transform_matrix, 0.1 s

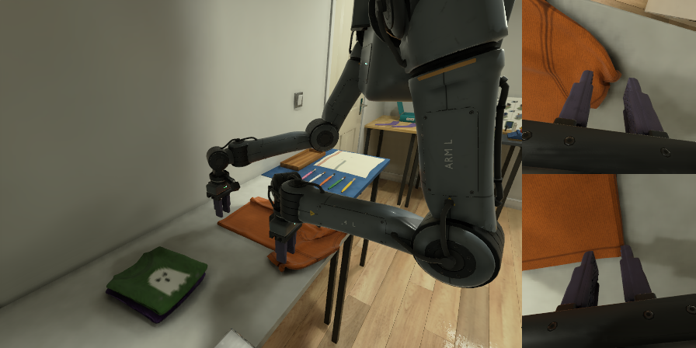R 510 -83 897, 0 0 -100, 33 94 0, 28. L 242 93 903, 0 0 -100, 34 94 0, 37. Base. Camera 144 657 1393, 26 -88 -40, -96 -27 -3
right matrix: -0.942 0.334 0.000 0.510 0.334 0.942 -0.002 -0.083 0.000 -0.002 -1.000 0.897; gripper: 0.028
left matrix: -0.941 0.338 0.000 0.242 0.338 0.941 0.005 0.093 0.002 0.004 -1.000 0.903; gripper: 0.037
base: 0.000 0.000 0.000

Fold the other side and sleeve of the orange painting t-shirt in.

right matrix: -0.940 0.342 0.000 0.513 0.342 0.940 -0.002 -0.084 -0.001 -0.002 -1.000 0.881
left matrix: -0.941 0.339 -0.001 0.243 0.339 0.941 0.001 0.091 0.001 0.001 -1.000 0.884
base: 0.000 0.000 -0.001
